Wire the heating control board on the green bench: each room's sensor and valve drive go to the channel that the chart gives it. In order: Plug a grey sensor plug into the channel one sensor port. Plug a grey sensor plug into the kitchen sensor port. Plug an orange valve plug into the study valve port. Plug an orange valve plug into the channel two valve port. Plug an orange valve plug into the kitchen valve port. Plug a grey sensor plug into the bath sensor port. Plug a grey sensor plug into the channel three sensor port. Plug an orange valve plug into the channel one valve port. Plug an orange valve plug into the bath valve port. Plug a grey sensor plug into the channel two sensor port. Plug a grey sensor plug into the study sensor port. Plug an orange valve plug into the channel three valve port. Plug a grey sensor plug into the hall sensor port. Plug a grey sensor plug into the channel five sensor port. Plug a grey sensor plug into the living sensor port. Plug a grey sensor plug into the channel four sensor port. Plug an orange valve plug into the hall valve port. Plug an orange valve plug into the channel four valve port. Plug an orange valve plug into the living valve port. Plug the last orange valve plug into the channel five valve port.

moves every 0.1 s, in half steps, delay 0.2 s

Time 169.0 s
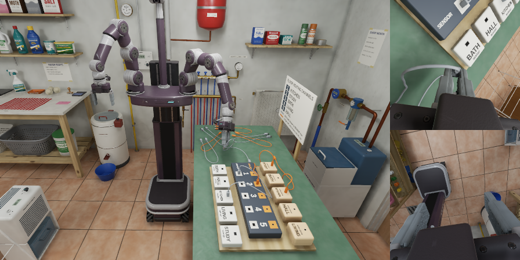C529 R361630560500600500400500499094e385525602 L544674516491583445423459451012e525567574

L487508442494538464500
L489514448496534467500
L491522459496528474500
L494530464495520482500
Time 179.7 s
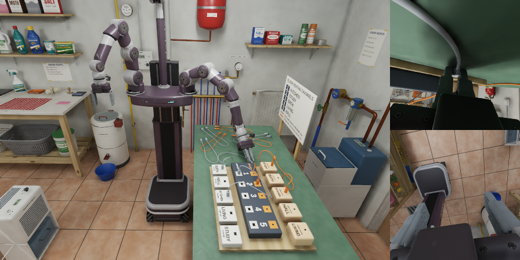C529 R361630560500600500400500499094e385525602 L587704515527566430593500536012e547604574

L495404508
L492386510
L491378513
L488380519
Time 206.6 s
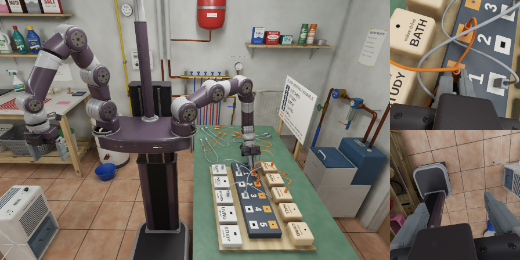C529 R360631420500600500400500499094e386525461 L580692478509576436401501487012e557582507

hold
L502502499
hold
hold
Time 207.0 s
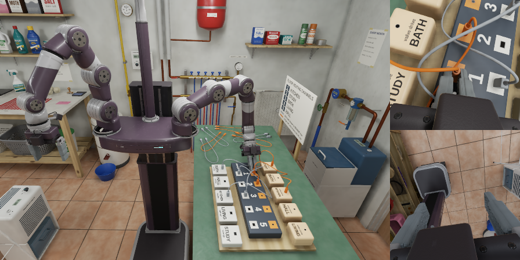C529 R361630420500600500400500499094e386525462 L580692478508577436401500488012e557581507

L501492497504498502500
L501480497
L501468497
L499460498
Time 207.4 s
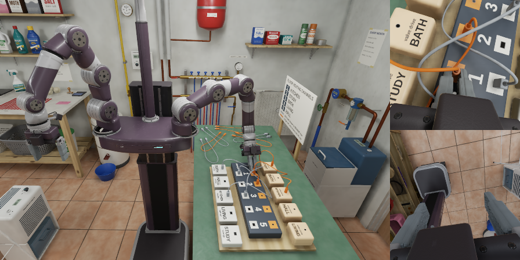C529 R361630420500600500400500499094e386525462 L580692478508577437401500487012e557580507

L488466496
L476476496
L469492496
L470506498
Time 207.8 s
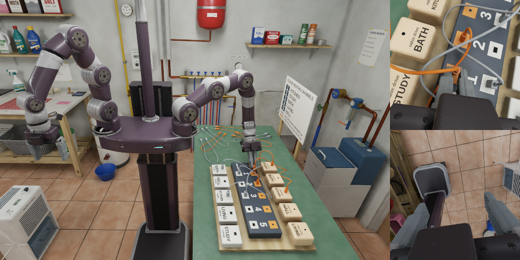C529 R361630420500600500400500499094e386525462 L579684477509578438401500486012e555574506

L480518498
L493522500
L497520499
L499516498
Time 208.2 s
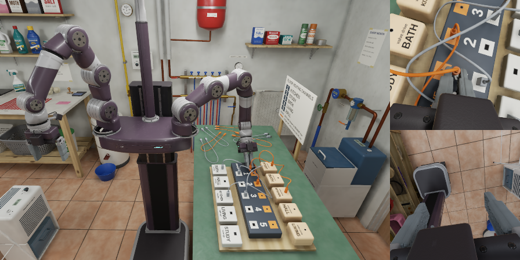C529 R361630420500600500400500499094e386525462 L574686477508578437401500487012e554574507

L499510498
L497502499
hold
hold
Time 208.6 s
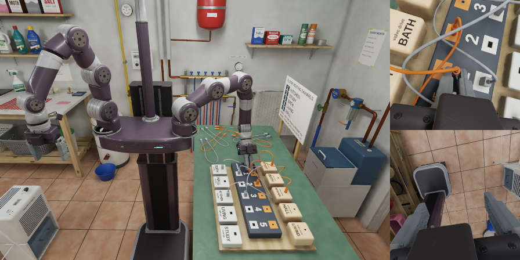C529 R361630420500600500400500499094e386525462 L574690477508578438401500487012e555577507

L507500500503500501500
L516500499506500501500
L521498499506500501500
L522498501506500501500
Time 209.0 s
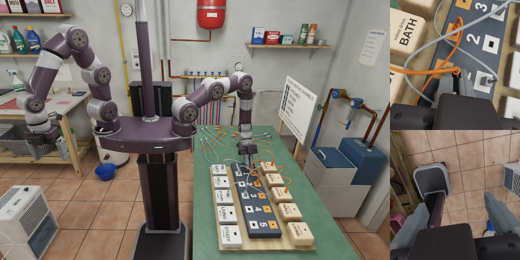C529 R361630420500600500400500499094e386525462 L575690477508579439401500487012e555577507

L522498501506502501500
L519498500
L507498500503500501500
L496500500
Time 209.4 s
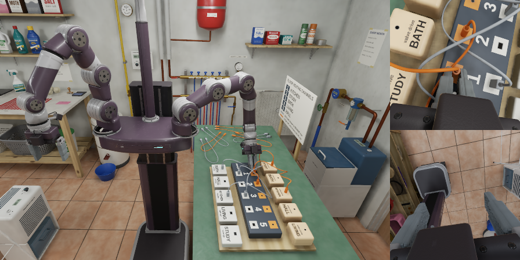C529 R361630420500600500400500499094e386525462 L580690477506581442401499488012e557577504

hold
L494498499
hold
hold
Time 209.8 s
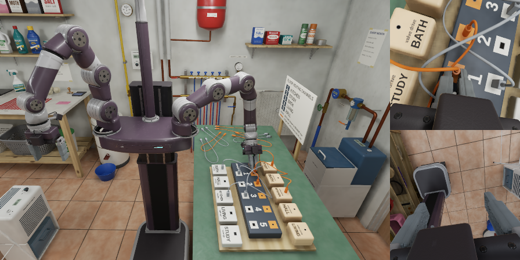C529 R361630420500600500400500499094e386525462 L580690477506581442401499487012e557577504

hold
L498498501499500498500
L498500501
L497504499
L497508499
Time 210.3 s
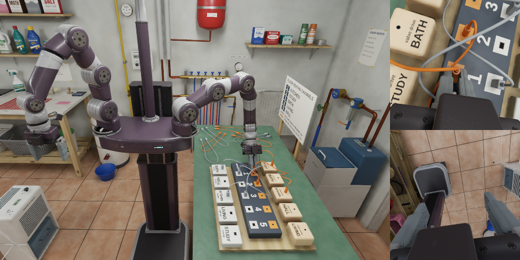C529 R361630420500600500400500499094e386525462 L580690477507581442401499487012e557577504

L497512499
L497512499
L499512498
L499514498
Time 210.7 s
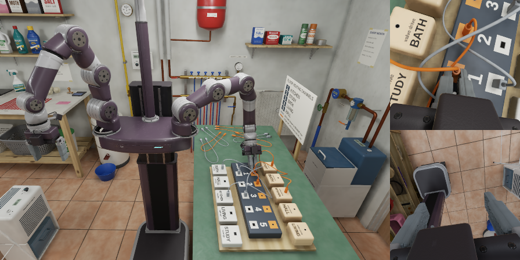C529 R361630420500600500400500499094e386525462 L580691478507581441401499487012e557578505

L499516498
L499518498
L499514498
L499514498
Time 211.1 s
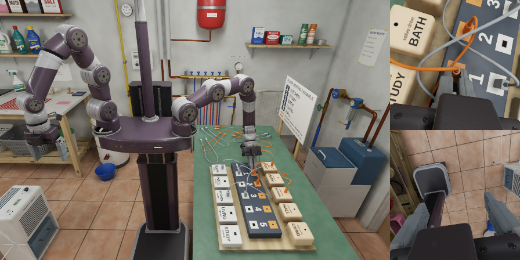C529 R361631420500600500400500499094e386525461 L580692478507580441401500487012e558580505

L500500500500500500500
L499500498503500501500
hold
hold
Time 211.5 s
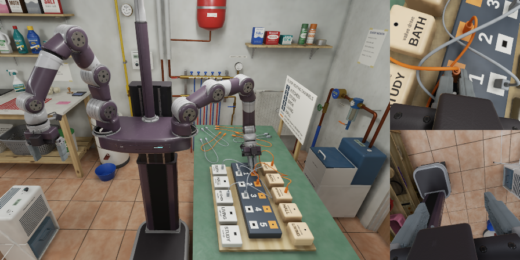C529 R361631419500600500400500499094e386525461 L580692478507580440401500487012e558580505

hold
hold
L500500500500500500515
hold
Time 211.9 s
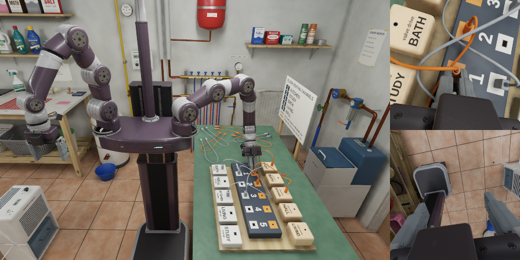C529 R361630420500600500400500499094e386525462 L580692478507581441401500487012e558579505

L497500499503500501500
hold
L497496499
L497474511
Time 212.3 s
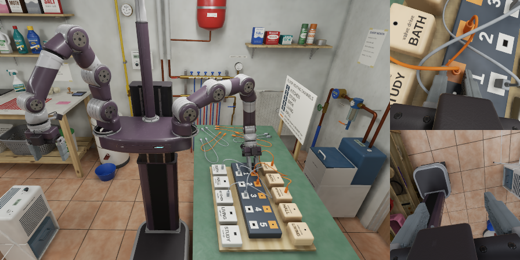C529 R361630420500600500400500499094e386525462 L580693478507581442401499487027e558579505

L495446527
L494418532
L494398528
L495390518
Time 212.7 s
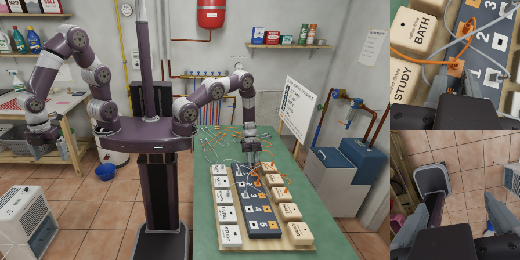C529 R361630419500600500400500499094e386525462 L580687480507581442401499487027e556575506

L495394508
L496408500
L499426498
L499456498
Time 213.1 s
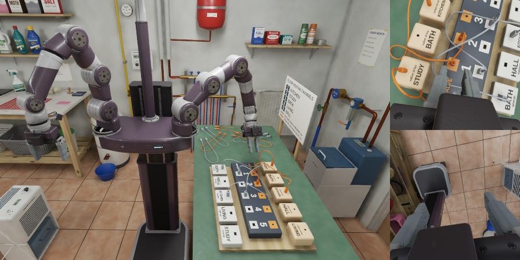C529 R361630420500600500400500500094e386525462 L579664485508581442401500487027e547557505

L499482498
hold
hold
hold
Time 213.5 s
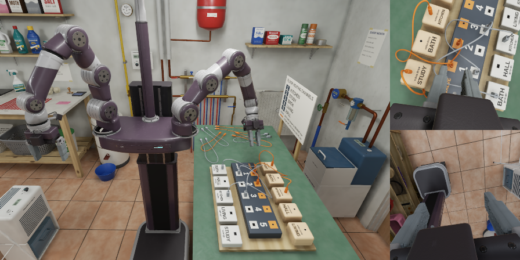C529 R361630420500600500400500499094e386525462 L579656485507581442401500487027e542550502

B494500500
B484500500
B471500500
B460500500
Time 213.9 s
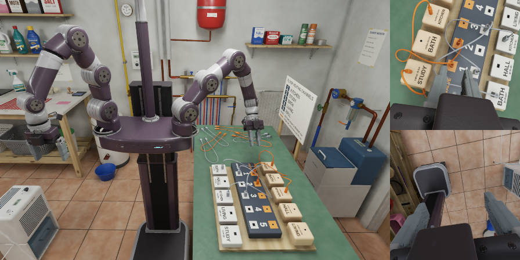C529 R361630420500600500400500499094e386525462 L579656485507581442401499487027e542550503

B450500501
B443500501
B440500501
B439500500
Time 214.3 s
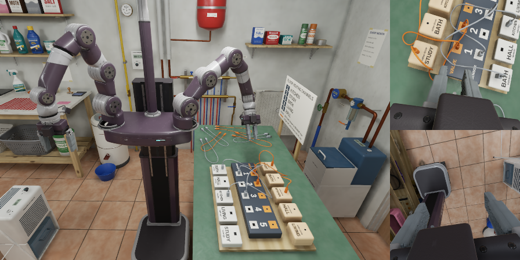C529 R361630436500600500400500499094e386525479 L579656501507581442401499487027e542550519

B440501500
B444501500
B451500501
B461500501
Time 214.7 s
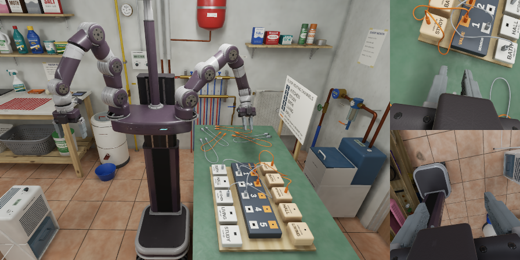C529 R361630465500600500400500499094e386525503 L579656530507581442401499487027e542550545

B472500500
B485500500
hold
hold
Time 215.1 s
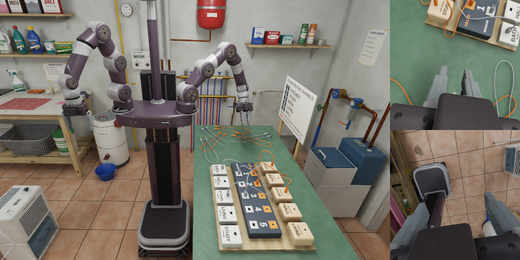C529 R362630481500600500400500499094e386525520 L579656546507581442401499487027e543550562

hold
hold
hold
hold
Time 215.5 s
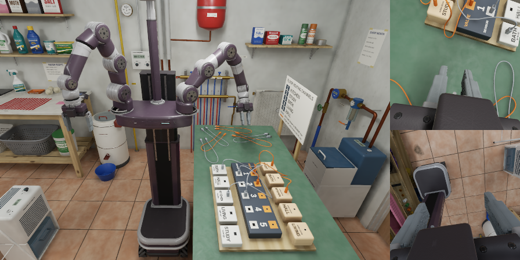C529 R362631479500600500400500499094e386525522 L579656545507581442401499487027e542550563

hold
hold
hold
hold
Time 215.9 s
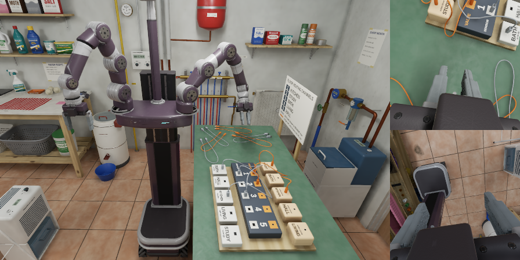C529 R362630480500600500400500499094e386525522 L579656546507581442401499487027e542550563

L499500503498484504505
L503504508496468509500
L505506511496454512500
L505506511494448513500
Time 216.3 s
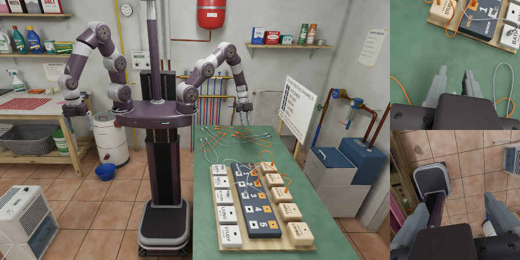C529 R362630480500600500400500499094e386525522 L579656546510581442402497479032e542550564

L505506511492444514500
L505506511490442514500
L506506513490442514500
L507508515490440514500
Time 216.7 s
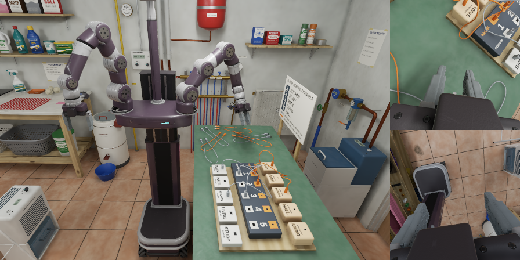C529 R362630480500600500400500499094e386525522 L581658549524580444418485445032e541550566

L507508515487440513500
L505508516486440511500
L505508516486442511500
L505506516485442510500
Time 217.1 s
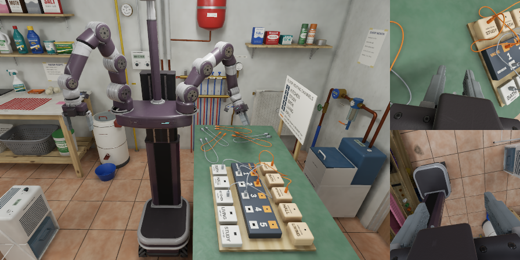C529 R362630480500600500400500499094e386525522 L583660551537578450447474420032e539550567

L505506516485440510500
L505508516484440508500
L505508516483440506500
L505508516483442506500
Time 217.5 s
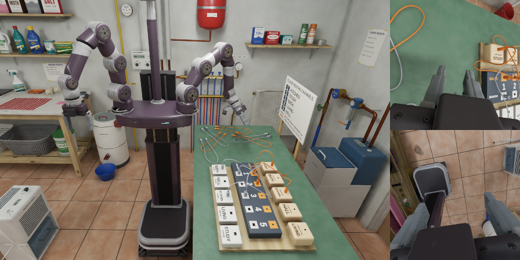C529 R362630480500600500400500499094e386525522 L584662556552577463494460409032e538551568

L505506518482442505500
L505506518481440503500
L503508517481440503500
L503508517479442501500
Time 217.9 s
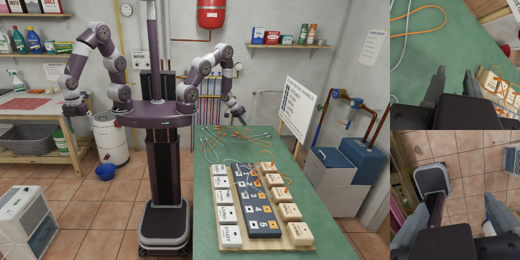C529 R362630480500600500400500499094e386525522 L585664559562575477533448421032e539552567

L503508519480442498500
L503508519480440498500
L502506518480440498500
L502506518481442496500
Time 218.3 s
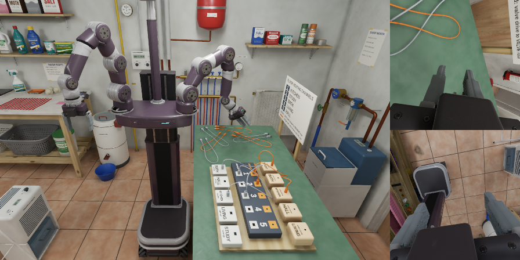C529 R362630480500600500400500499094e386525522 L586666564568573494562439451032e541554565

L502506518481442493500
L502508518481440493500
L500508519480440491500
L500508519482440490500
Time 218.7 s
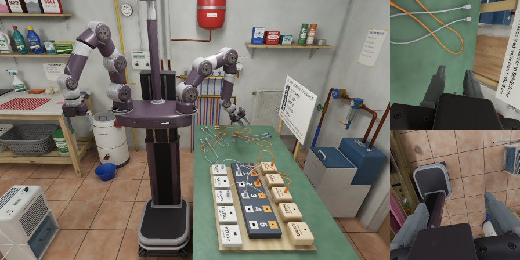C529 R362630480500600500400500499094e386525522 L587668568568572513573432491032e545557560

L501508516483442487500
L501508516483442487500
L499508517484442486500
L499506517483440485500
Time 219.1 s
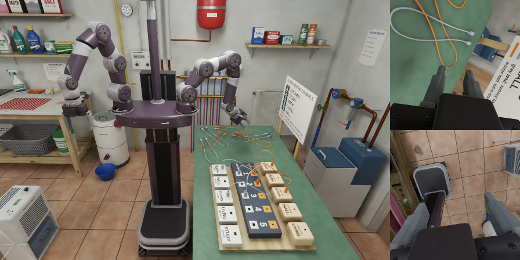C529 R362630480500600500400500499094e386525522 L587670572564570532563429531032e549560554

L496508517485440484500
L498508515487440482500
L498508515488442481500
L498508515490442480500
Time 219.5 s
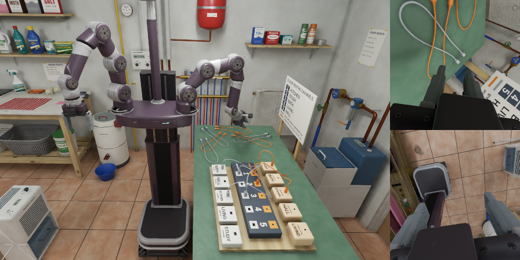C529 R362630480500600500400500499094e386525522 L586672576553569550534429562032e552563548

L496508517490442480500
L498508515491442478500
L497510514492442476500
L494510513493442478500
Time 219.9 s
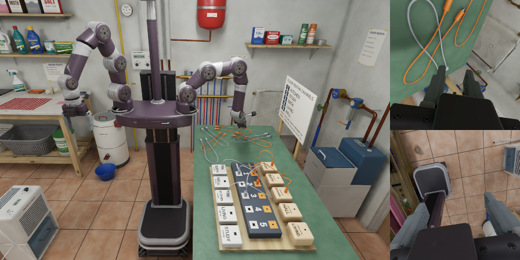C529 R362630480500600500400500499094e386525522 L586674580538567564495433574032e555566542

L494508513495442477500
L494510513497442476500
L494510513500442477500
L491510513500442477500
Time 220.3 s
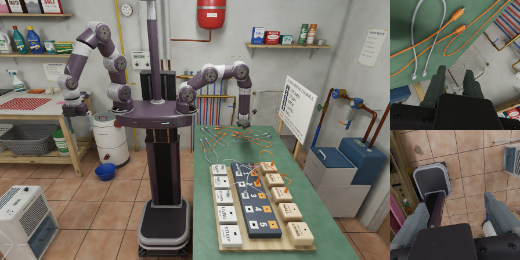C529 R362630480500600500400500499094e386525522 L585676582522565572458439568032e559571539

L492510510501442476500
L490510511504442476500
L492510510507442477500
L492512510507444477500
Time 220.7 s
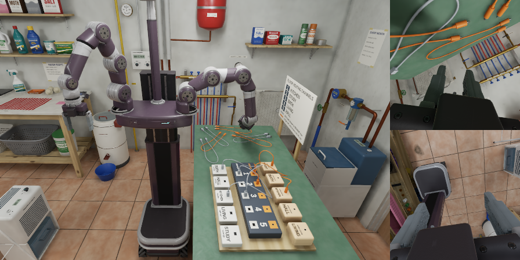C529 R362630480500600500400500499094e386525522 L584679585498563577421452537032e562577539

L491512508509444477500
L491512508509442477500
L492512505512442478500
L492512505512444478500
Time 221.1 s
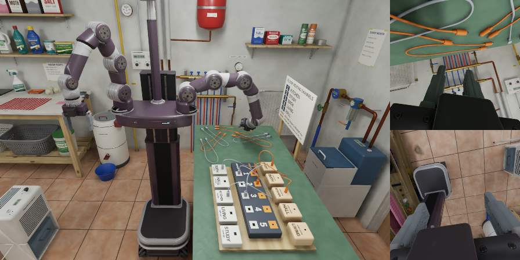C529 R362630480500600500400500499094e386525522 L583682587476561576406466497032e565585541

L492512505515446479500
L492512505516446480500
L492512503515448483500
L494512502516452485500
